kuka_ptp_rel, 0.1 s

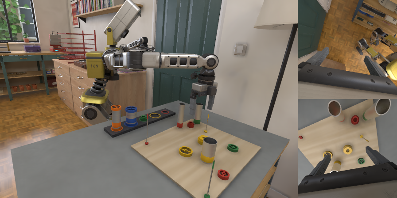R joints 107 66 -109 58 -83 92 53, 464 -550 152, 0 0 -100, 88 47 0, 110. L joints 102 86 -74 133 -70 99 3, 299 295 226, 11 -13 -98, -74 -68 0, 110. Torso joints 312. Base. Camera 145 -1204 427, 12 94 -32, 99 -11 4

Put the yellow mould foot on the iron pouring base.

R: PTP_REL {A1 -1.41, A2 -1.28, A3 0.07, A4 -3.46, A5 0.76, A6 -0.63, A7 1.92}
L: PTP_REL {A1 -0.01, A2 -0.06, A3 -0.01, A4 -0.03, A5 -0.02, A6 0.00, A7 0.03}
